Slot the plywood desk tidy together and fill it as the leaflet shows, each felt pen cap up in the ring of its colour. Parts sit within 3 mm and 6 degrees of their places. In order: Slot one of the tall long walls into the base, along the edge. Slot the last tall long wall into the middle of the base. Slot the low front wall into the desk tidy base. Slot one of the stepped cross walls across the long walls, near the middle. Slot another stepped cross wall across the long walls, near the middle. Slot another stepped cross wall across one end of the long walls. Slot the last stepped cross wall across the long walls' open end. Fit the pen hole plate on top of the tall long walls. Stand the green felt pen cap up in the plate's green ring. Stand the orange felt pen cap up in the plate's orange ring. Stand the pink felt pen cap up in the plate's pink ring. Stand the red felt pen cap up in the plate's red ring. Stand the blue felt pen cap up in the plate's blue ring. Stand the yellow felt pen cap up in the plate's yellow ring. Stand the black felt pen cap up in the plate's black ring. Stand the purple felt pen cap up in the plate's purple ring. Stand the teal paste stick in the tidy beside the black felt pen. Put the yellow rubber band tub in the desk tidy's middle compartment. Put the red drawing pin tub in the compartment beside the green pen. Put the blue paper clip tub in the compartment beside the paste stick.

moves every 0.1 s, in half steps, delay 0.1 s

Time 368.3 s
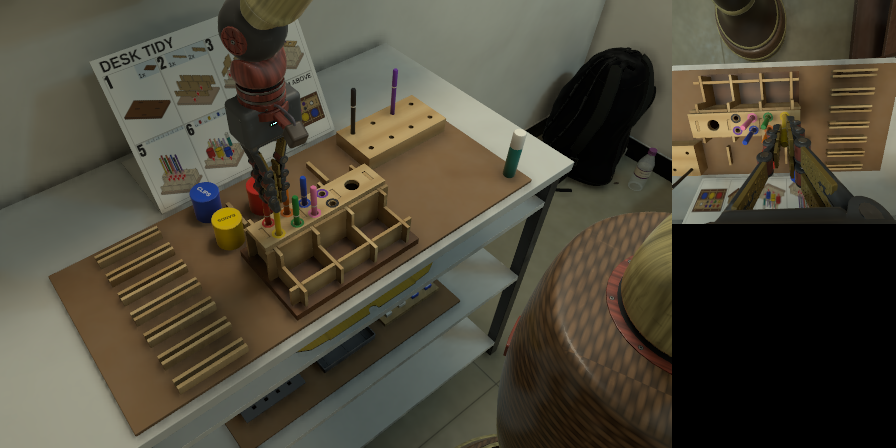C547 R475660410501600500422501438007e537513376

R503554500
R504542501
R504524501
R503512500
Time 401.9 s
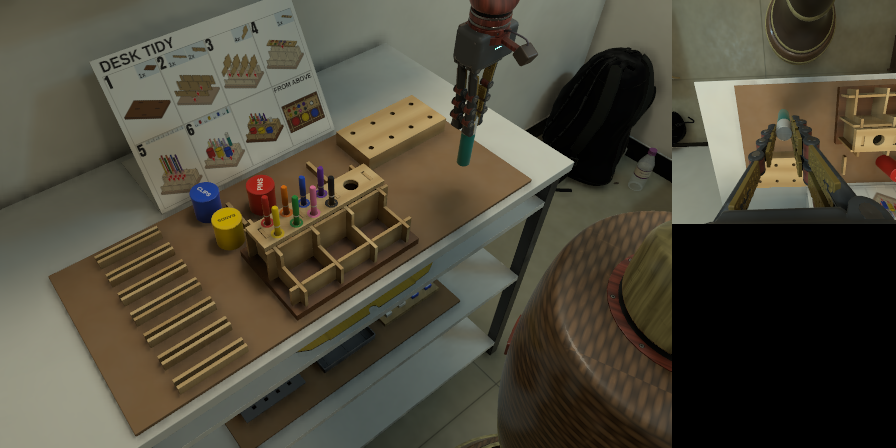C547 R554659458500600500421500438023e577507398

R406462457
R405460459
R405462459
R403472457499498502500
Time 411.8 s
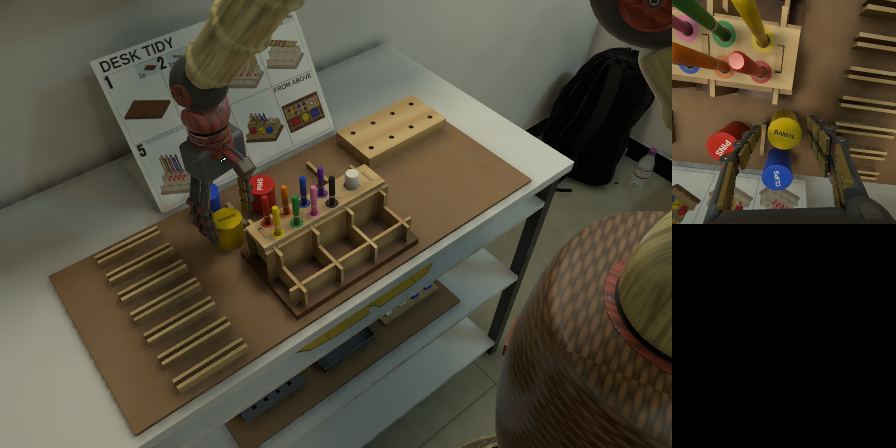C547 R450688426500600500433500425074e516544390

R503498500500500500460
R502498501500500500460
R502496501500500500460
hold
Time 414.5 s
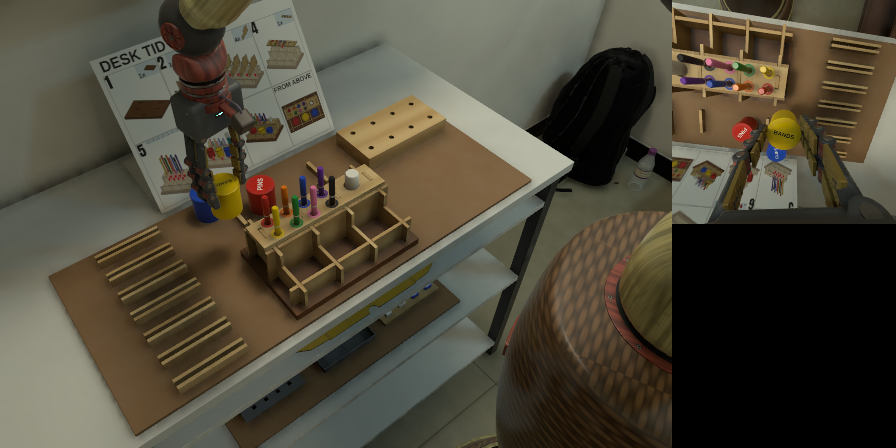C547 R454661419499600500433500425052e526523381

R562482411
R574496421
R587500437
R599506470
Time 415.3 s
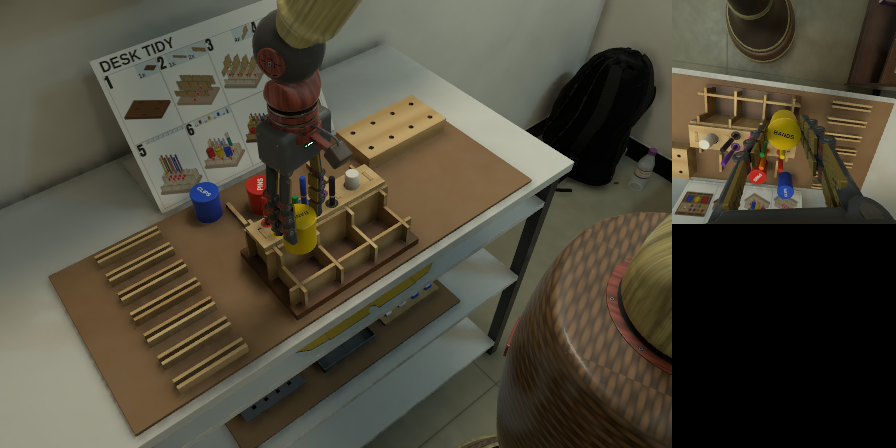C547 R487658400499600499433499425052e546507371

R559510558
R540506543
R525502526
R511498512
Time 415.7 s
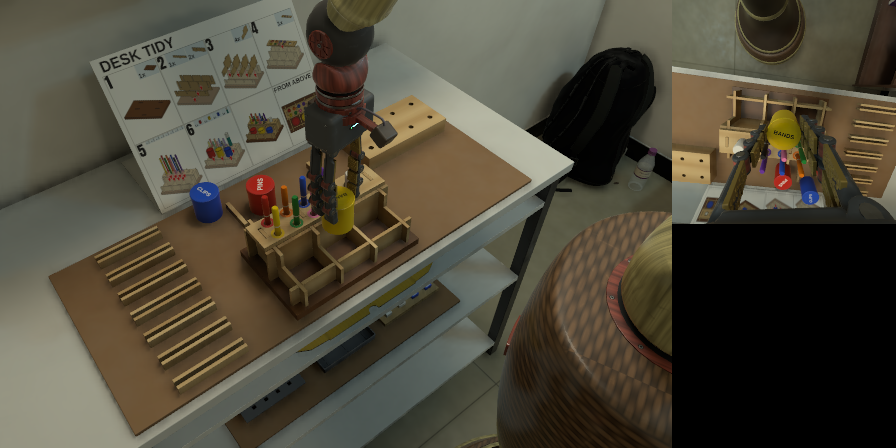C547 R500661411500600499433499425052e551507377

hold
hold
R503498500
hold
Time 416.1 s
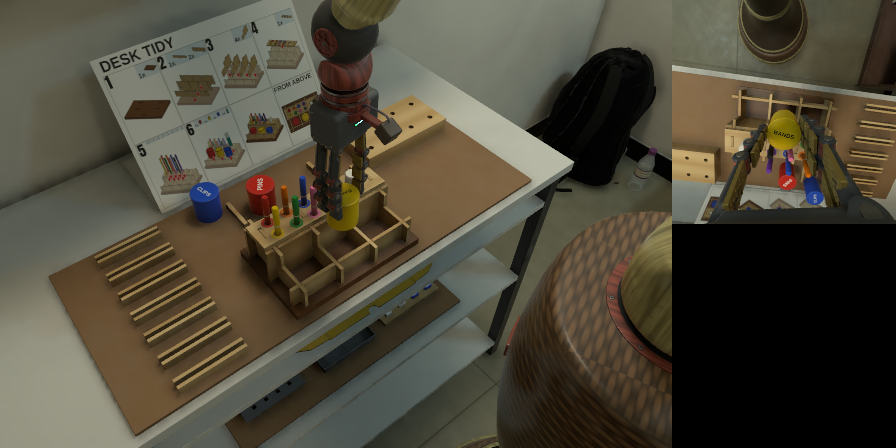C547 R501661413500600499433500425052e551507378

hold
hold
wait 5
R501496498
hold
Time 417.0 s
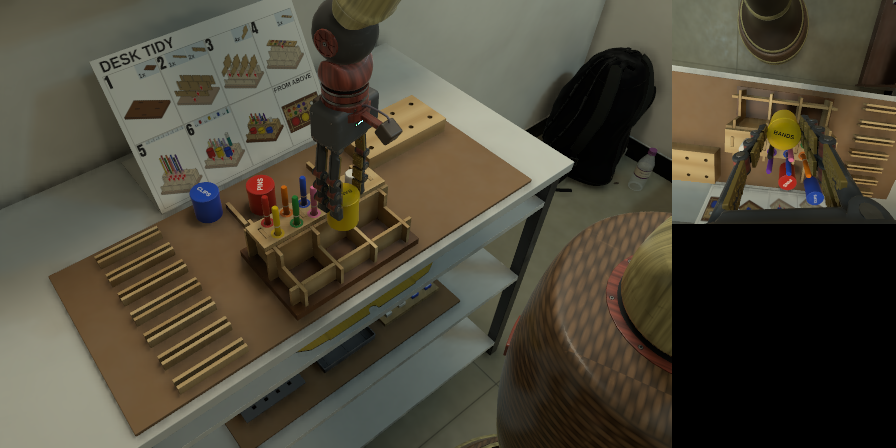C547 R501661413500600499433500425052e551507378

hold
R502498501
R502500501
R503512500
R501524498
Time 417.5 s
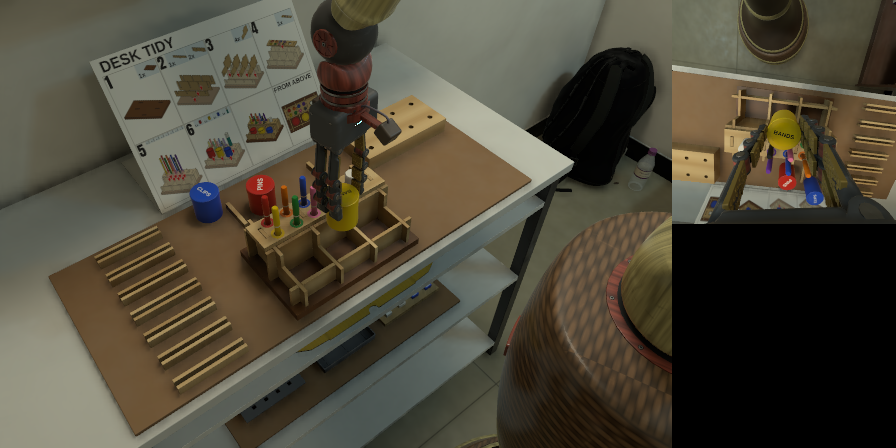C547 R501662413500600499433500425052e551507378

R501526498
R502520501
R500524503
R499534504
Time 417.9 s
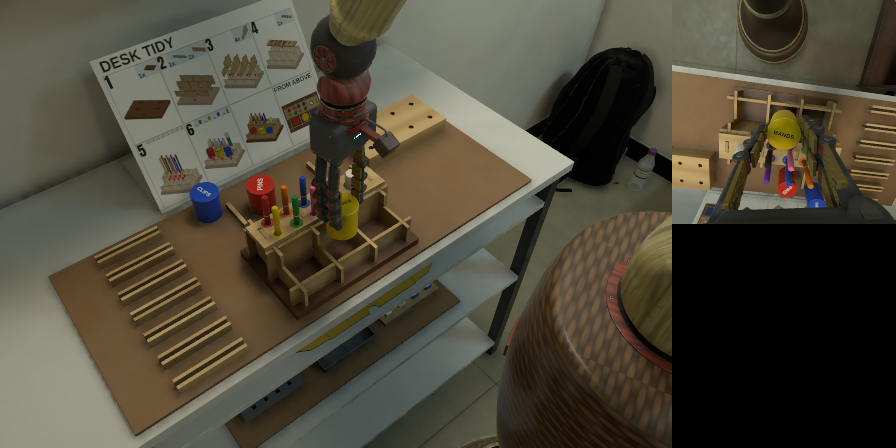C547 R501667413500600499433500425052e548510380

R500538503
R502536501
R500534500
R504536498
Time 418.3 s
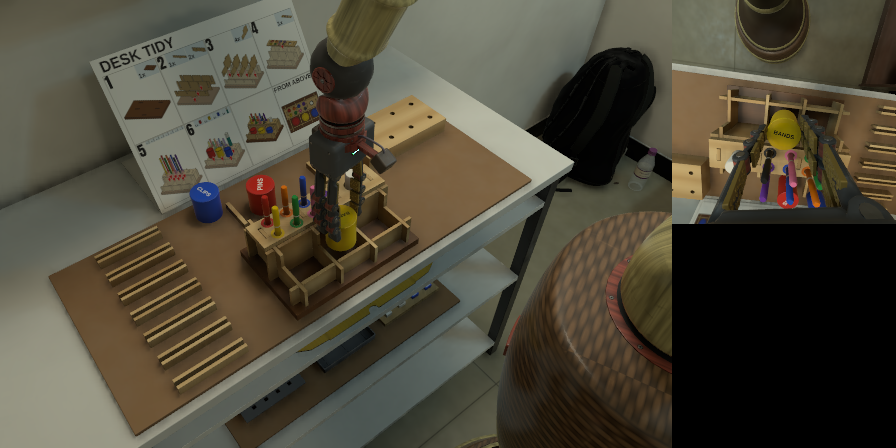C547 R501676414500600499433500425052e544516383

R504534498
R504528498
R500518500
R502510501
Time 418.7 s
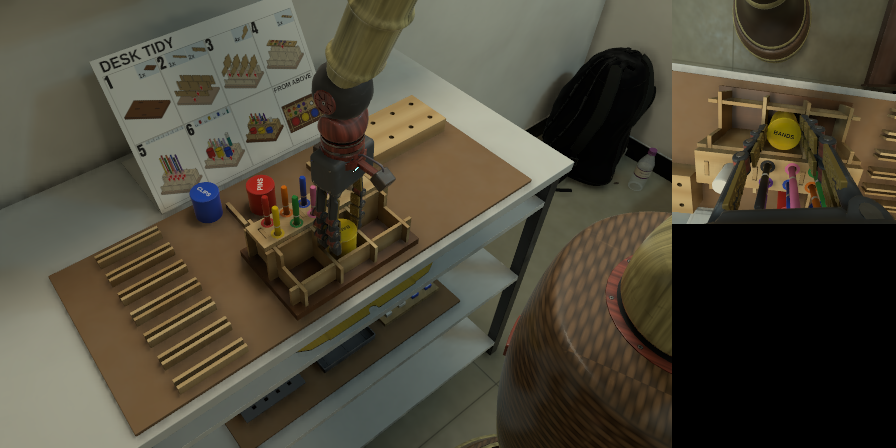C547 R501683413500600499433500425052e540521386

R502502501
hold
hold
R503502500498500499510
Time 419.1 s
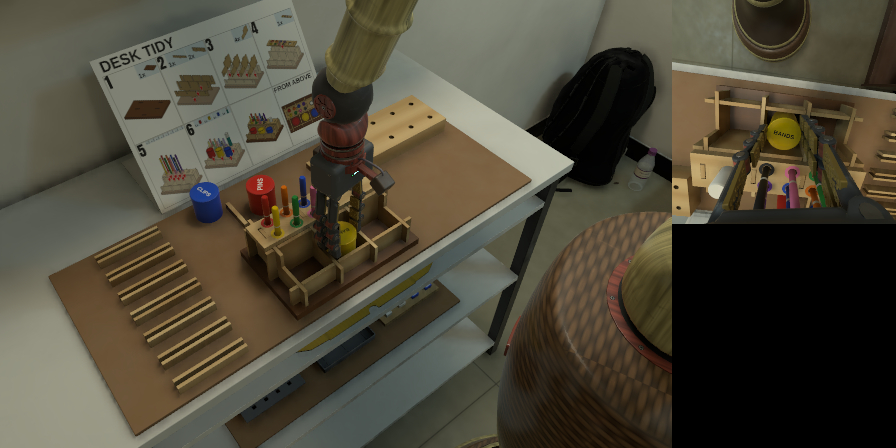C547 R501684413500600499433500425052e539522386

R503502500500500500508
R503504500500500500500
hold
hold
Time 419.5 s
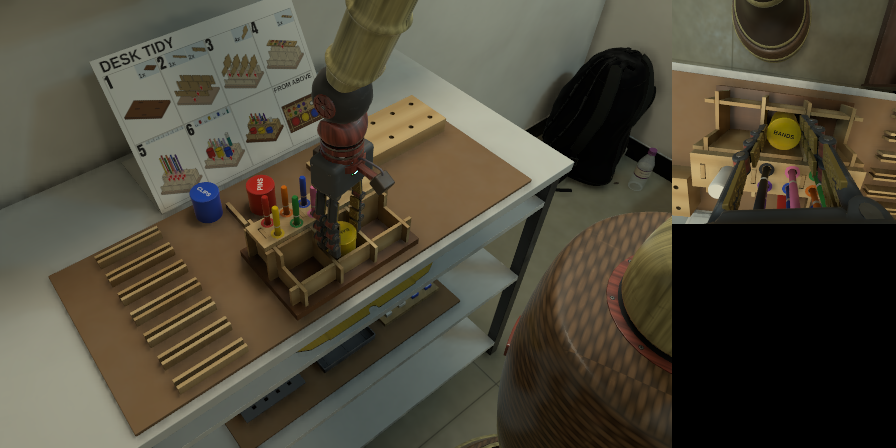C547 R500685413500600499433500425052e539522386

hold
hold
hold
hold
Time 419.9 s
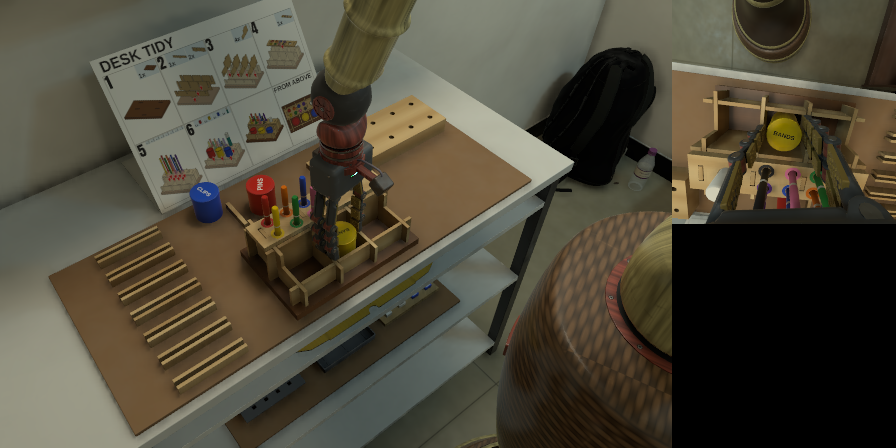C547 R500685414501600499433500425060e539523387

R503480500
R502462501
R497432503
R495410506500500500514
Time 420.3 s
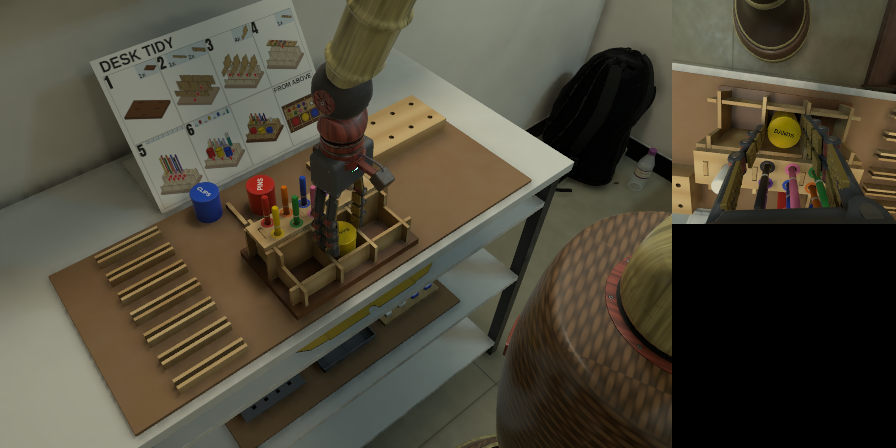C547 R501682414500600499433499425060e541520385

R485396516
R472402528
R452426546
R436454559
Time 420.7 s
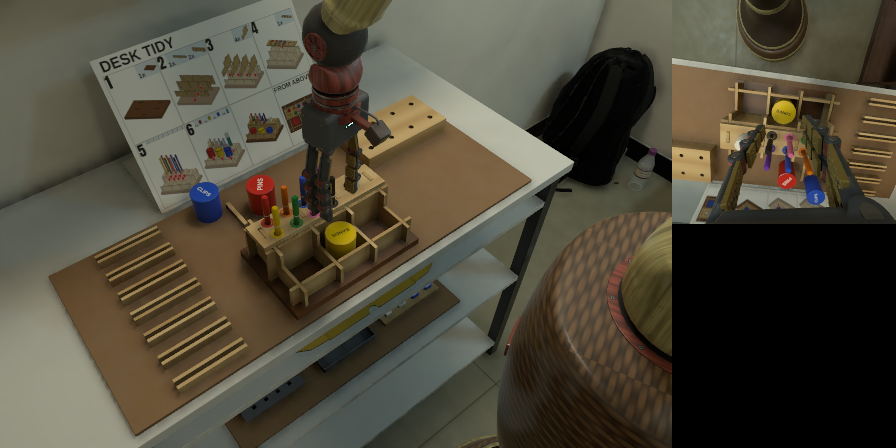C547 R497662417500600499433499425062e548509380

R425478570
R422492573
R430512567502500501500
R439532559
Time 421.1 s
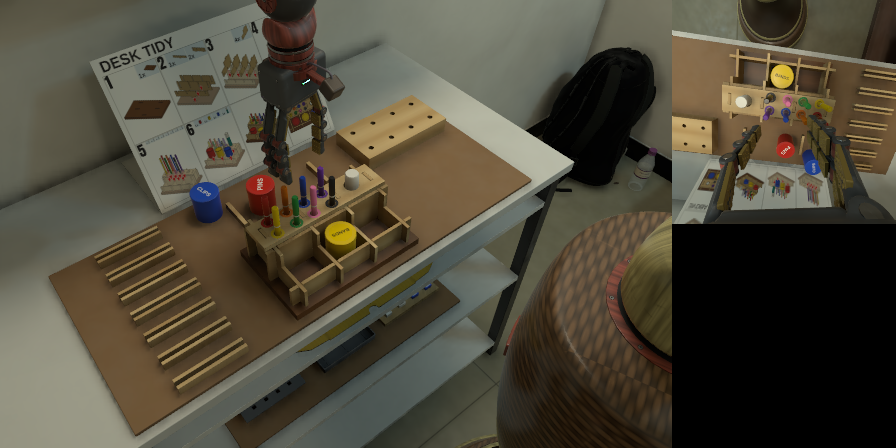C547 R481656431501600498433500425074e541514386

R448560548
R455578543
R461580535
R469568529
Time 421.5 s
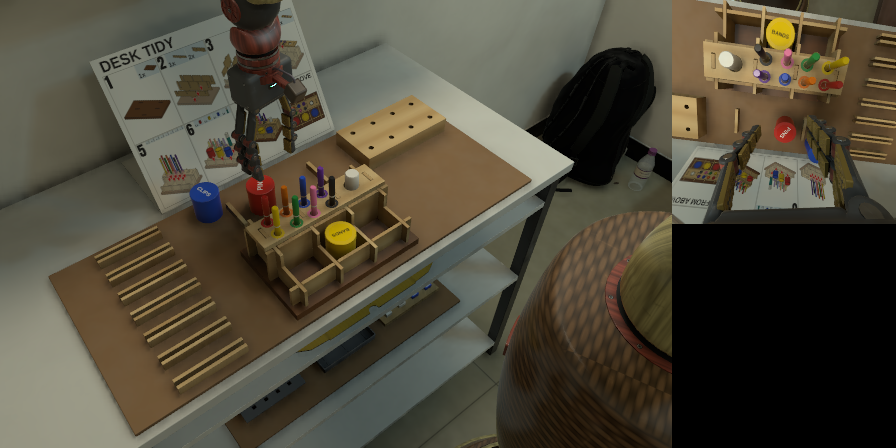C547 R469668442501600499433500425074e531529396

R480546518
R490526510
R496508505
R500500500
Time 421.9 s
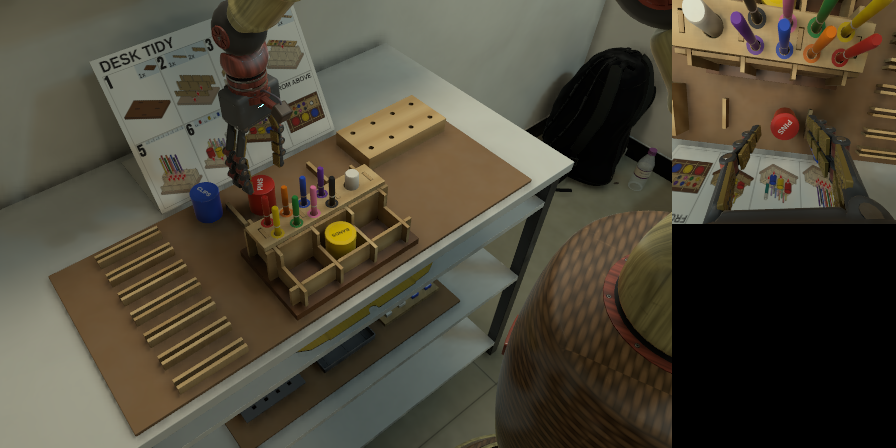C547 R463680447501600499433500425074e525539400

hold
hold
hold
R500506500502500501500
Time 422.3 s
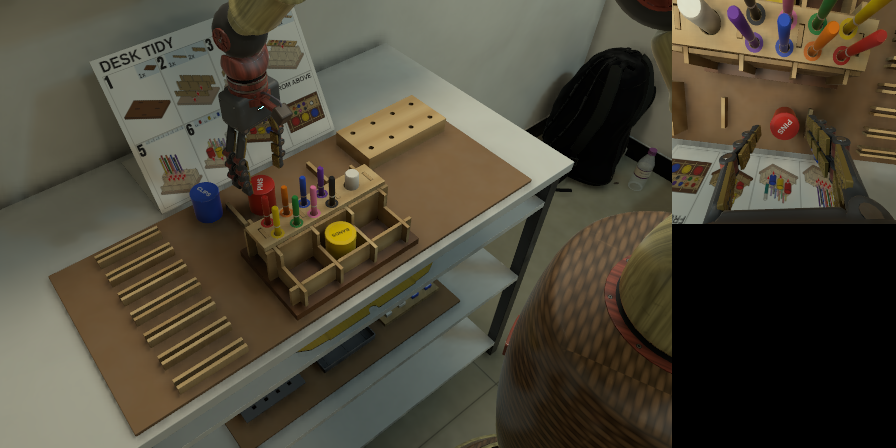C547 R463680447500600499433500425074e525540400

R498518499
R500528497
R500532497
R503526497
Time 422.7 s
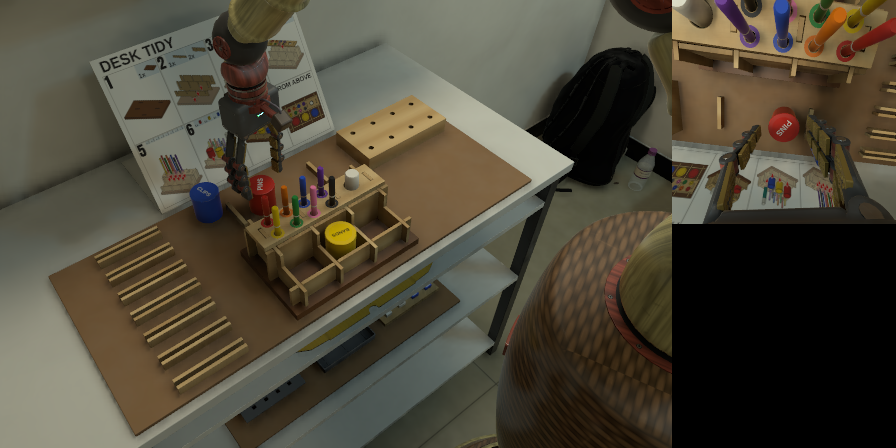C547 R462684447500600500433500425074e524542401

R503514500
R503504500
hold
hold
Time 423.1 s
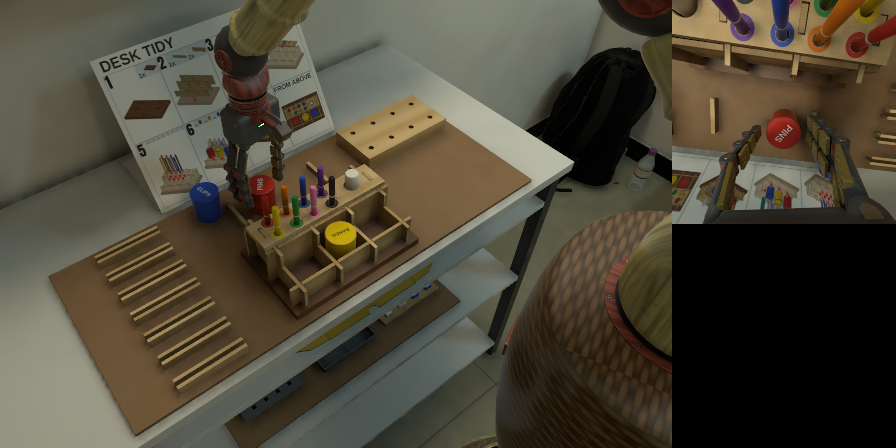C547 R462689447500600500433500425074e523545402

R501496498500500500460
R501498498500500500460
R503498500500500500460
hold
hold
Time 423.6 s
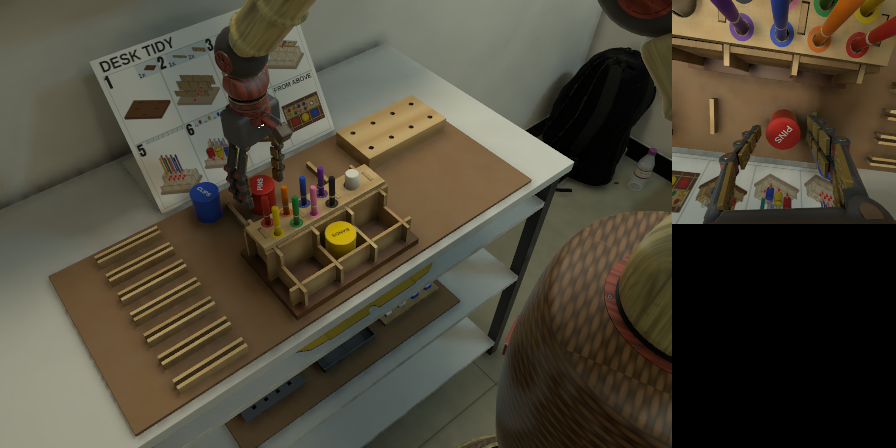C547 R462689447500600500433500425073e523546402

R501496498500500500460
R501496498500500500460
R501496498500500500460
R503496500502500501490
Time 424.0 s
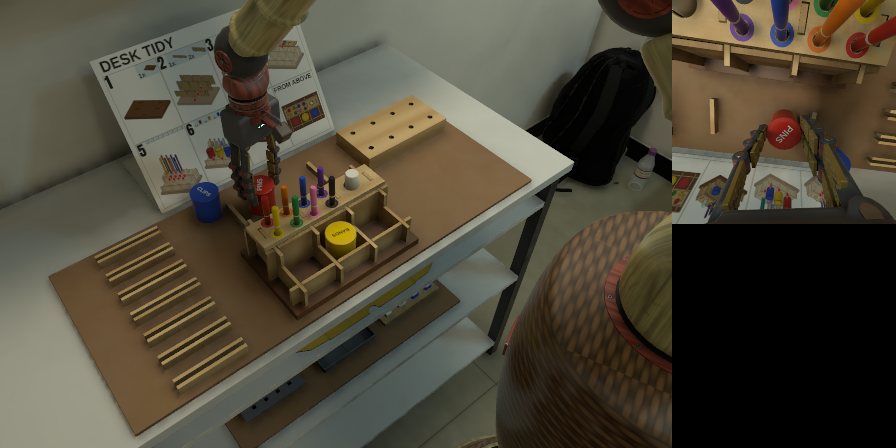C547 R462689447500600500433500425053e523546402

R503496500502500501490
R501496498500500500490
hold
hold
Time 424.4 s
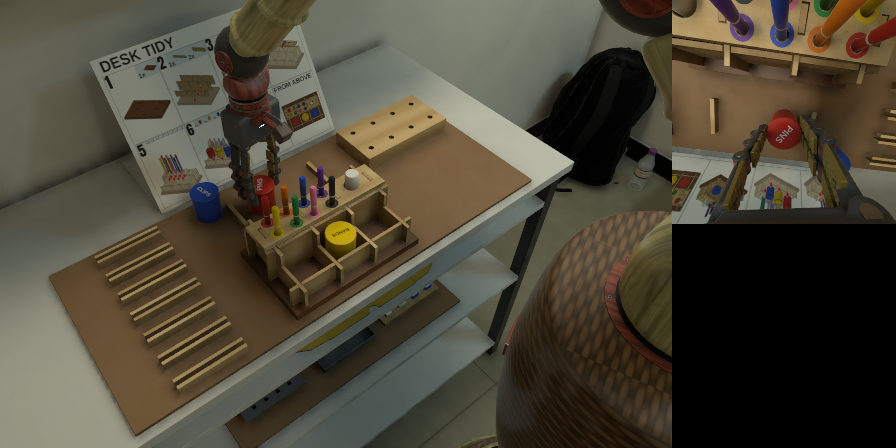C547 R462689447500600500433500425052e523545401

R503496500
hold
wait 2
R503482497
R505464494
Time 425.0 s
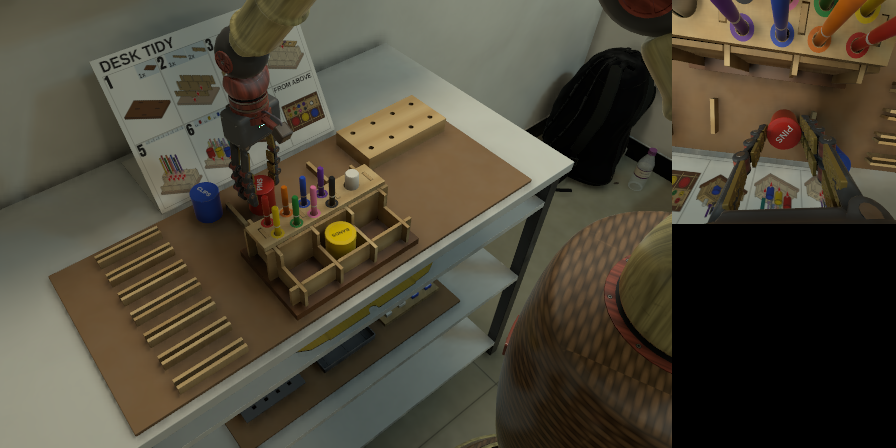C547 R462688447500600500433500425052e523545401

R510434485
R516414474
R518400465
R523398459
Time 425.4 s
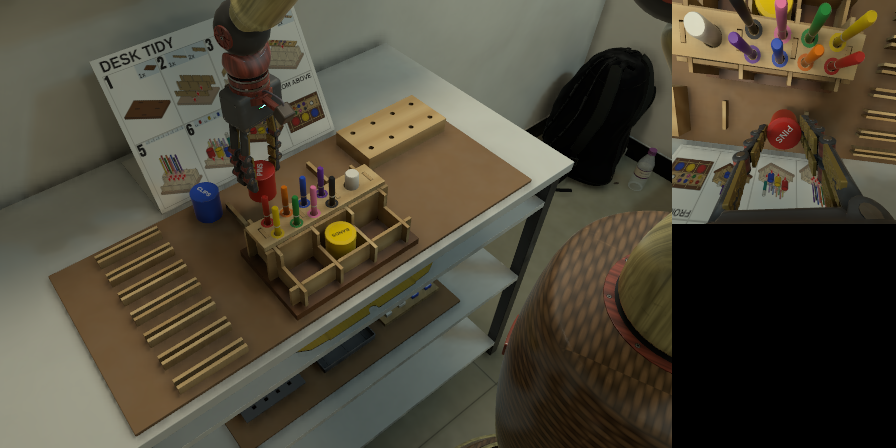C547 R465674443499600501434500425052e527535397

R524396458
R524398458
R524406455
R527422447
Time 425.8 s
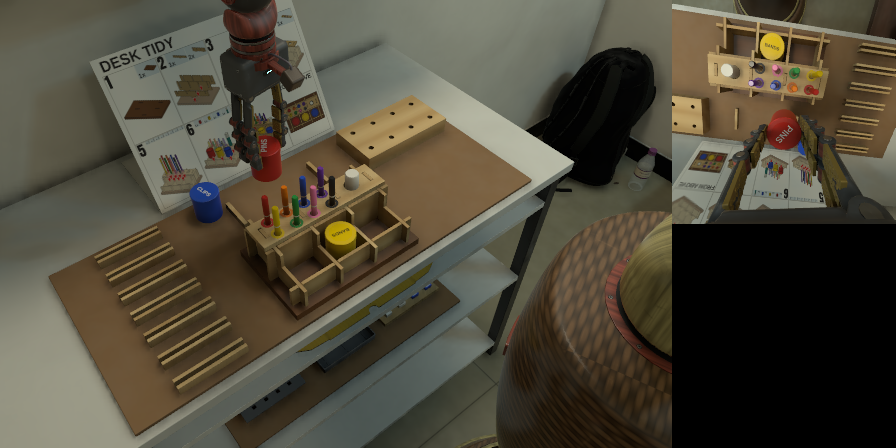C547 R469653434499600501434500425052e536519388

R537450432
R545476416
R550492407
R548500410
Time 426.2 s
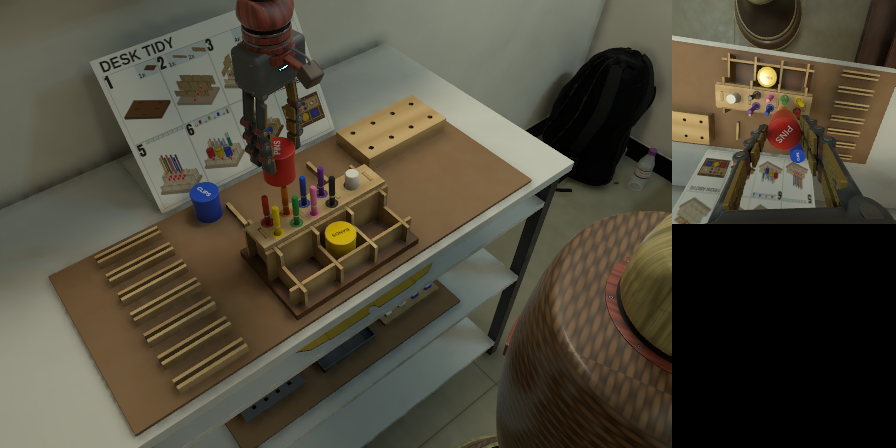C547 R477644419499600501433500425052e545507377

R539520426
R530542447
R519560467
R512566479
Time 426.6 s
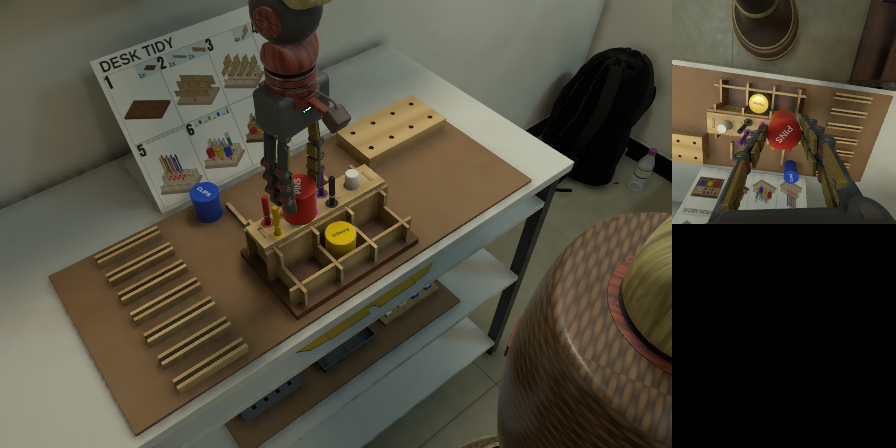C547 R485651404500600501433501425052e549504370

R510552488
R509530492
R505508497
hold
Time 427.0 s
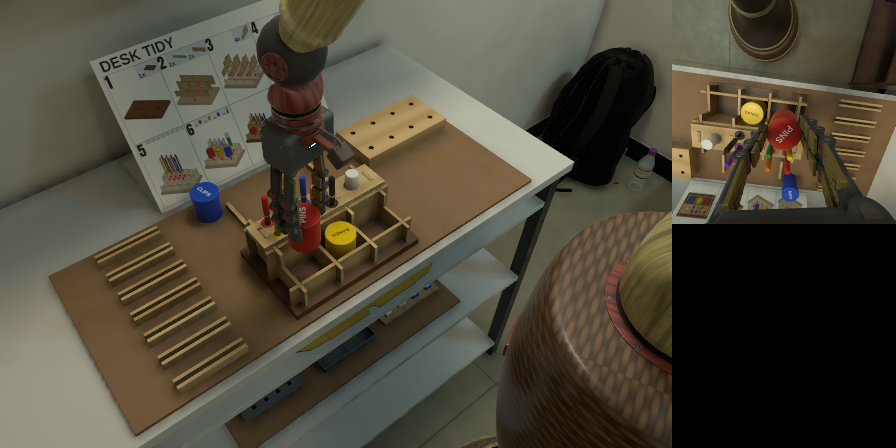C547 R486661401500600500433500425052e544509372

hold
hold
hold
hold
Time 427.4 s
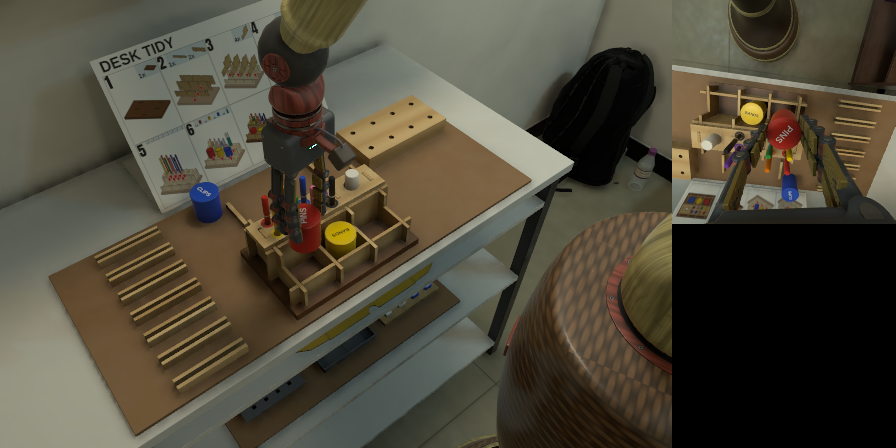C547 R486661401500600500433500425052e544509372

hold
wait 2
R506514502497500500500
R506530505
R505530504
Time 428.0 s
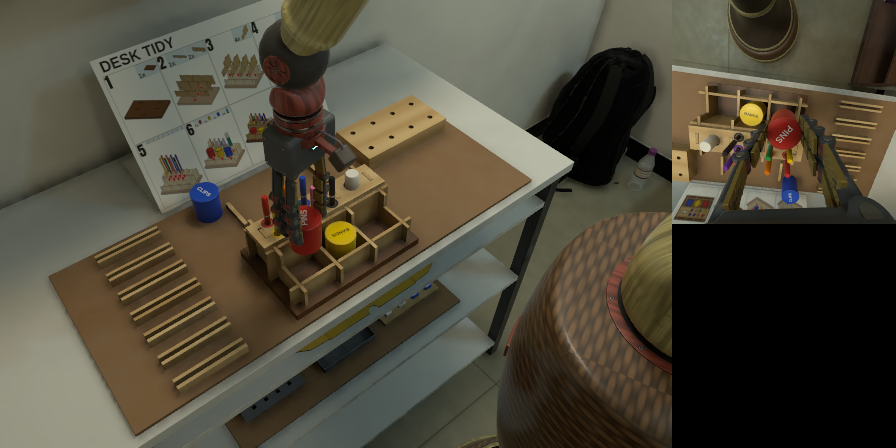C547 R487664401500600499433500425052e543510372

R502520501
R502524501
R500534503
R501538506
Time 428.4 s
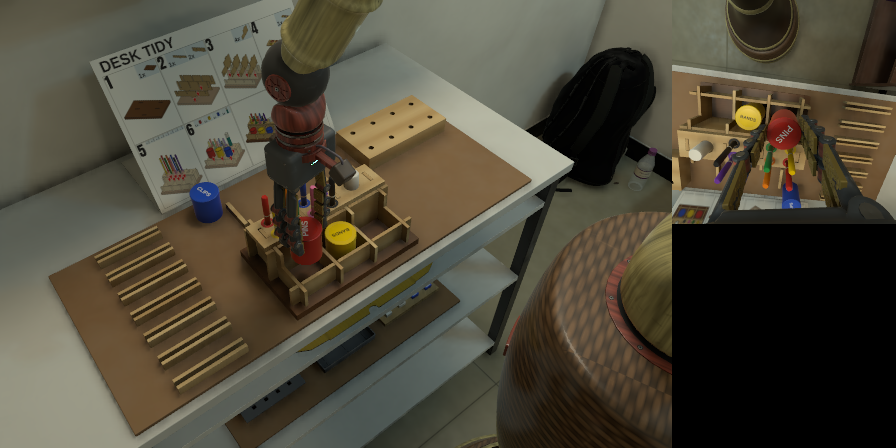C547 R487670402500600499433499425052e540514374

R501536506
R503536500
R505536497
R504534498
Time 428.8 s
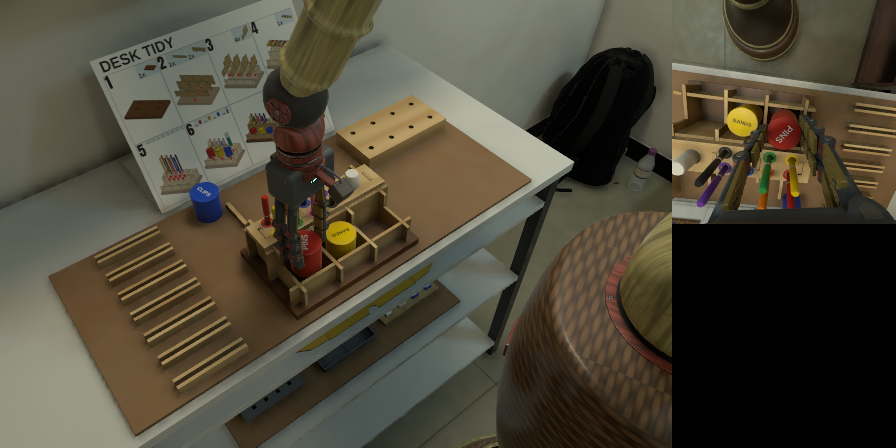C547 R486679402500600499433500425052e535519377

R502526501
R502518501
R502510501
hold
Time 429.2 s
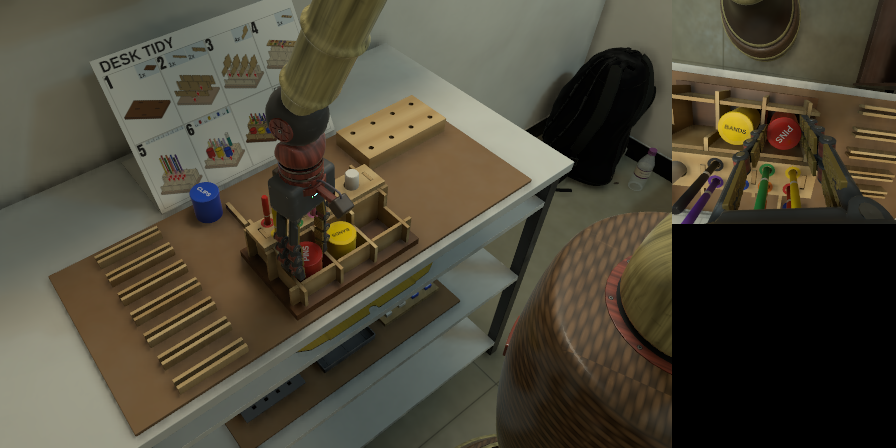C547 R486685402500600499433500425052e532524379

hold
R504502501500498500510
R504502501500498500508
hold
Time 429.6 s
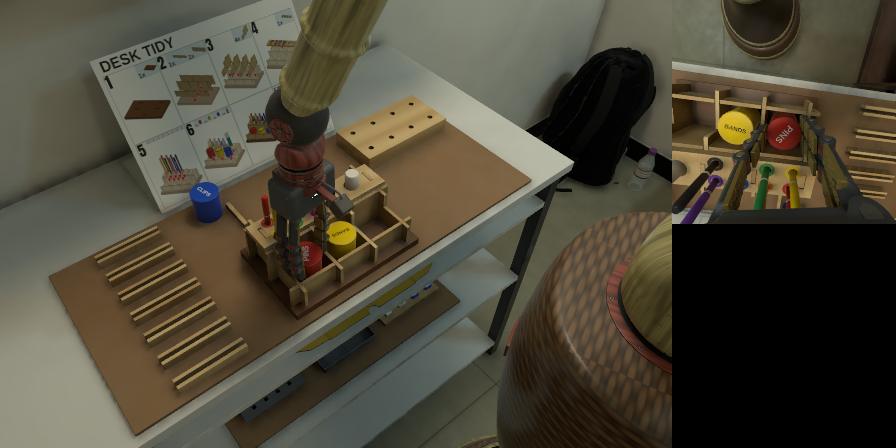C547 R486685402500600500434500425052e532524379

hold
hold
hold
hold
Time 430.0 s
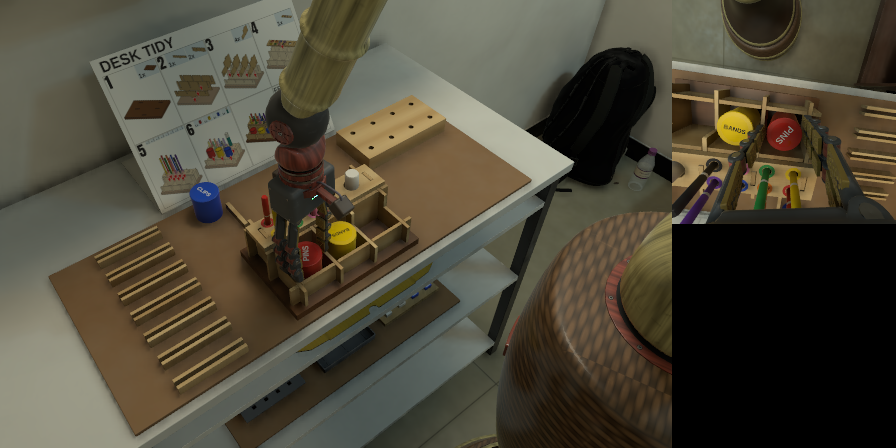C547 R486686402500600500434500425060e531525379

hold
hold
hold
R502484501
R502464501
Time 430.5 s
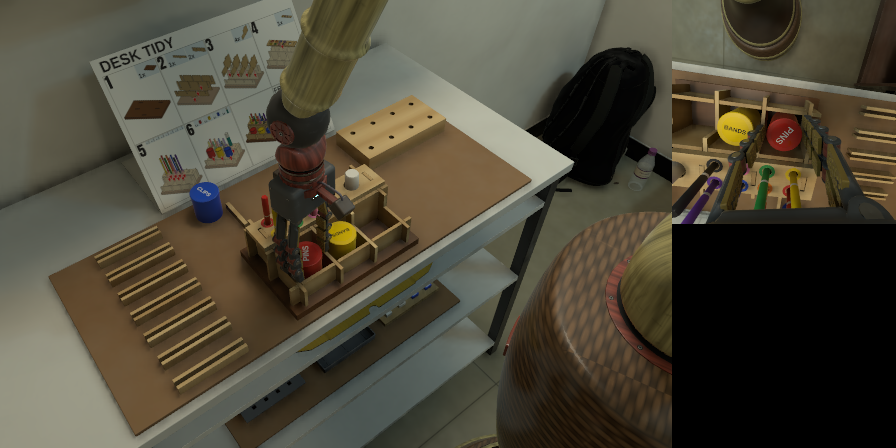C547 R486685402500600500434500425060e532524379

R500436503
R496414505500500500514
R488400511
R478402521498502499500
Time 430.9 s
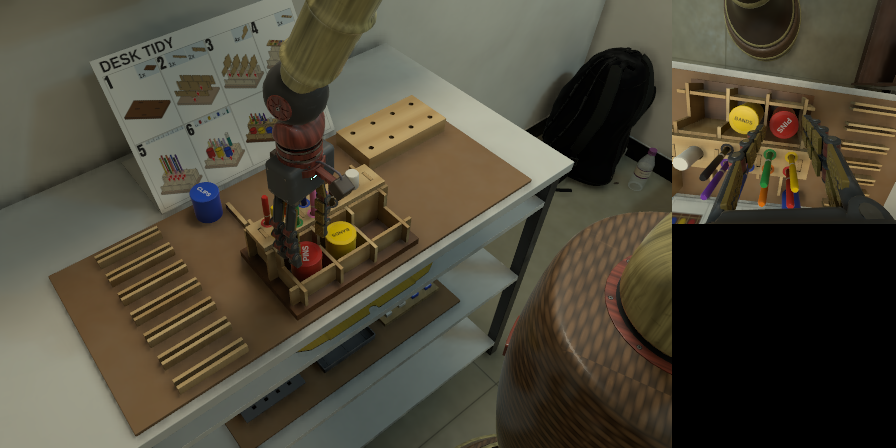C547 R486674403500600500434500425060e537517376

R458422538
R441448553
R428476563
R422494568
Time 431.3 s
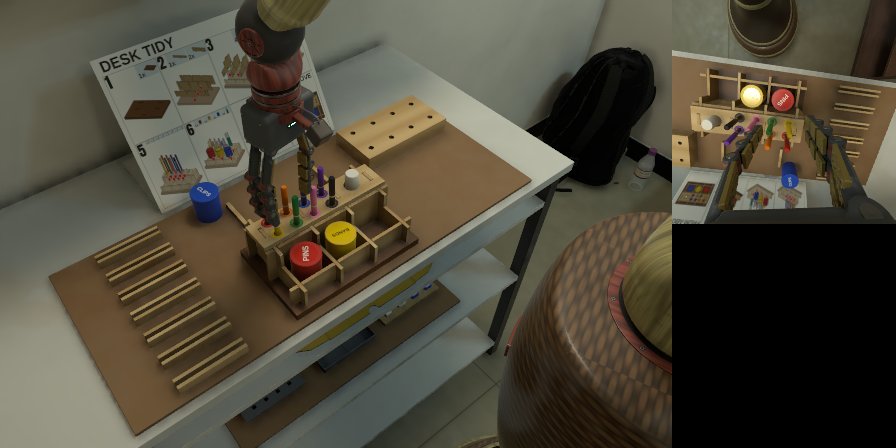C547 R477657410500600499433500425073e540512376

R424516565
R428532563
R434548559
R433554557
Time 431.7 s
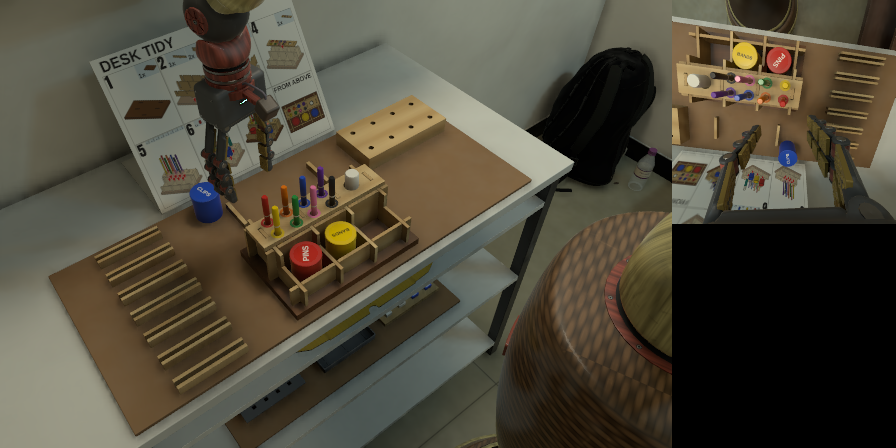C547 R460661424501600498433500425074e529523384

R435558555
R437554555
R445548548502502504500
R454540540
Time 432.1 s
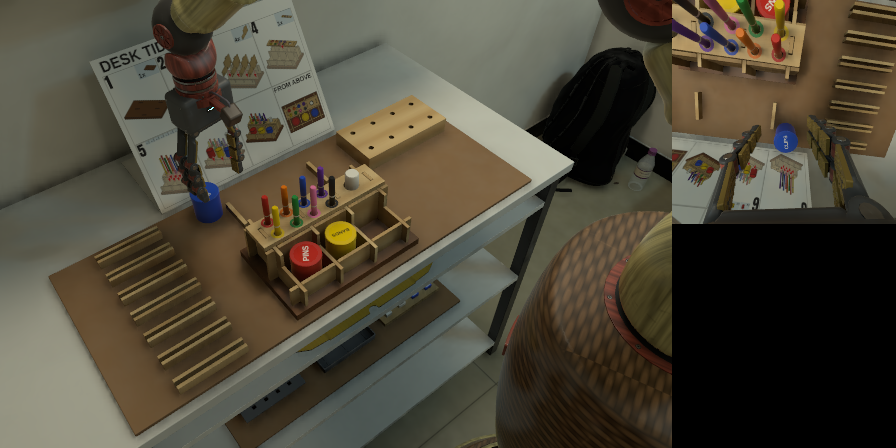C547 R445673436502600498433500425074e517541393

R469526529
R483516517
R494504508
hold
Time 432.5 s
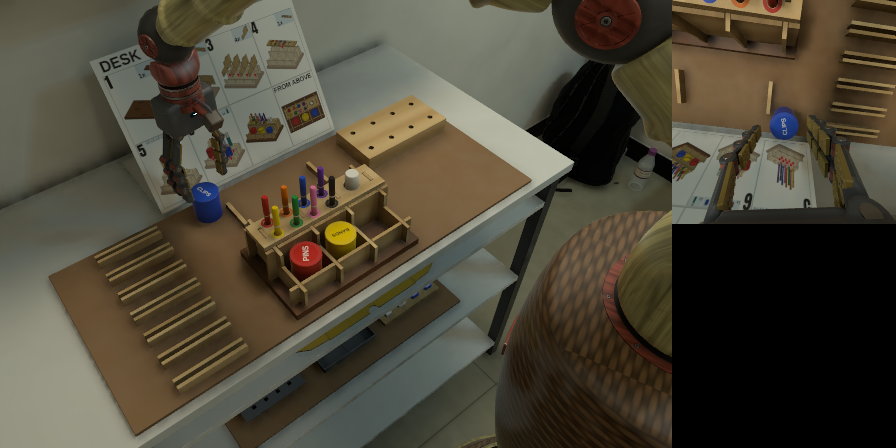C547 R437680443501600499433499426074e513553397

hold
hold
hold
R503508497
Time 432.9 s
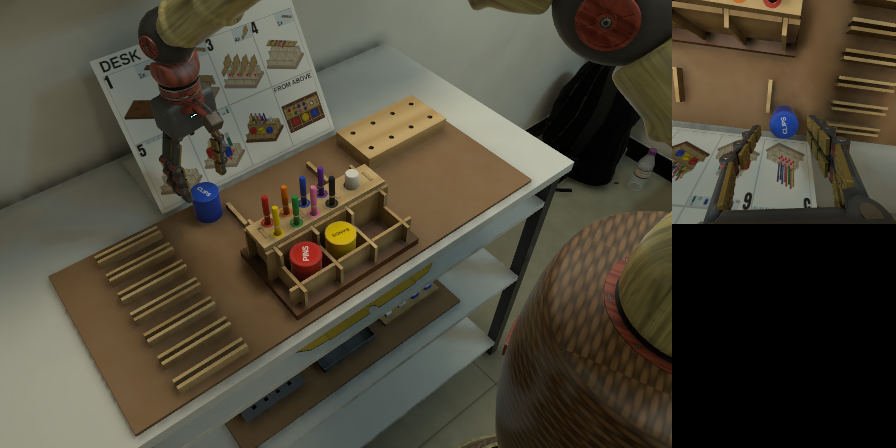C547 R437680443500600499433499426074e513553397

R504518495
R505528497503498500500
R503528500
R504524498500500500500
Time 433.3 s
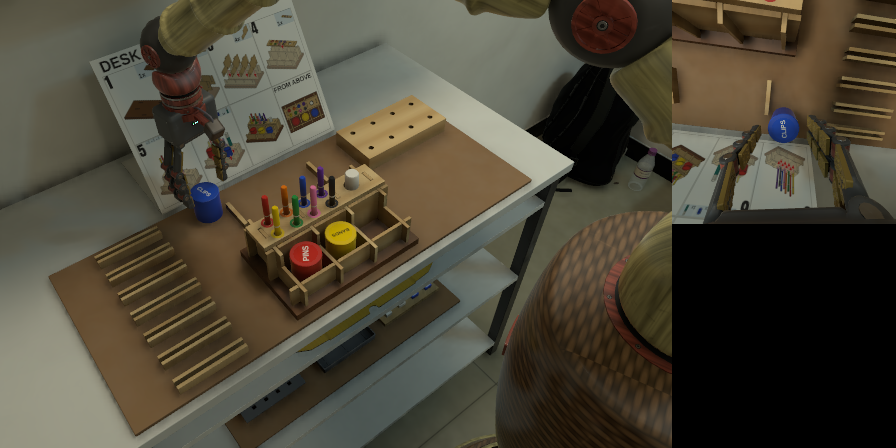C547 R437684443500600500433500426074e512555397

R503514500
R504504501
hold
hold
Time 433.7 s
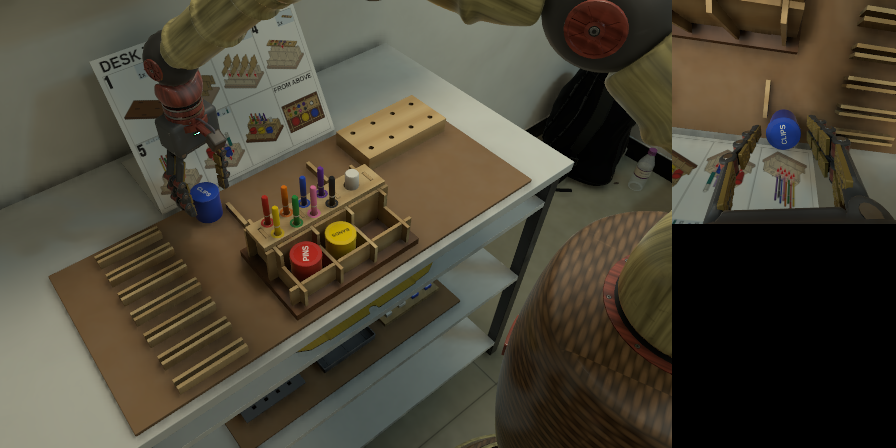C547 R437689442501600500433500426074e511558397

R503496500500500500460
R503496500500500500460
R503496500500500500460
hold
hold
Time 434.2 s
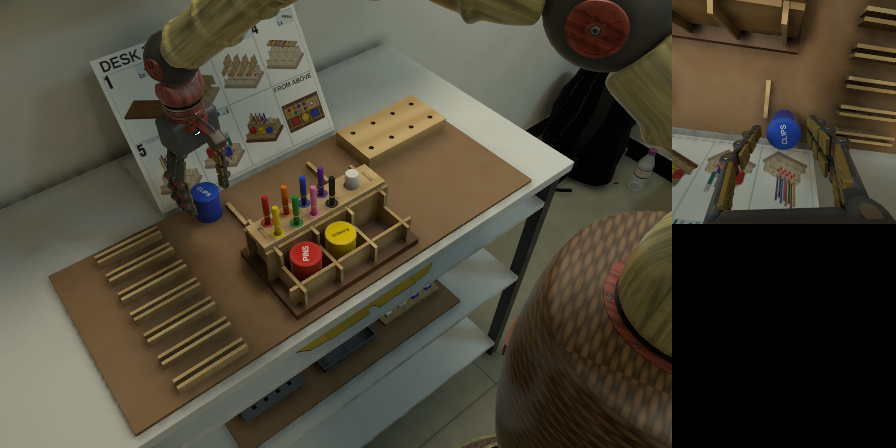C547 R437689442501600500433500426074e511558397

R503496500500500500460
R503498500500500500460
R503498500502500501460
R503498500502500501490
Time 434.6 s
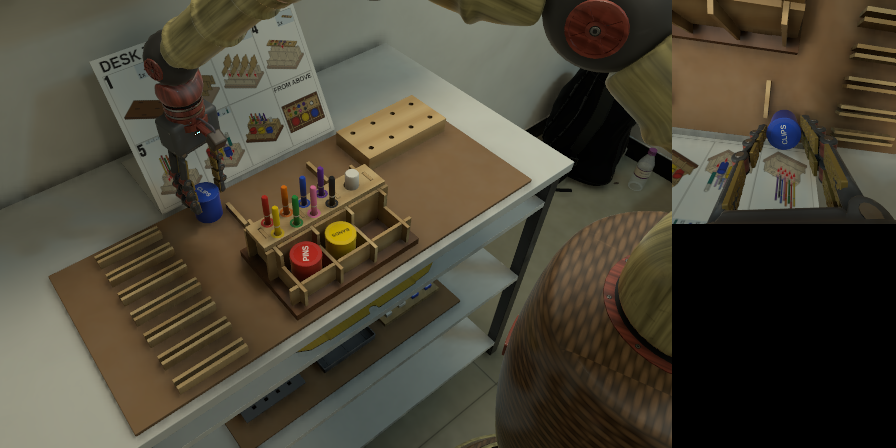C547 R437688442501600500433500426053e511558397

R503498500500500500490
R503498500500500500490
hold
hold
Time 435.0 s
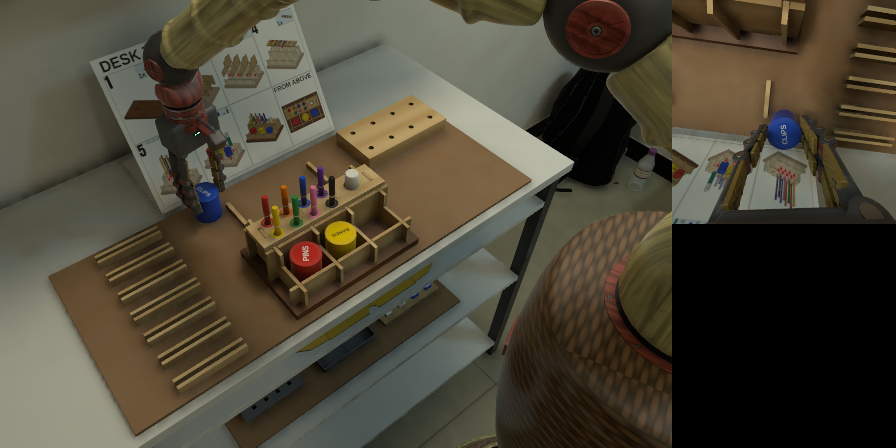C547 R437688442500600500433501426052e511558397

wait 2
R503482500
R507466498
R523444498499500502500
R544436497
